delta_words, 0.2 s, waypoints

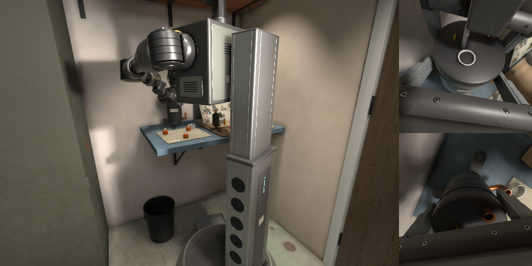R -192 184 1440, 0 100 -1, 94 0 -33, 110. L -210 182 1388, 26 63 74, 94 0 -33, 110. Base. Camera 356, -1 28 96, 100 3 0

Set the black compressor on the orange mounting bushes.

R right 12 up 27 near 80 tipnear 2 ccw 5 tipleft 1 close 10 L right 24 up 26 near 55 tipaway 4 ccw 6 tipright 1 close 10 B500500500
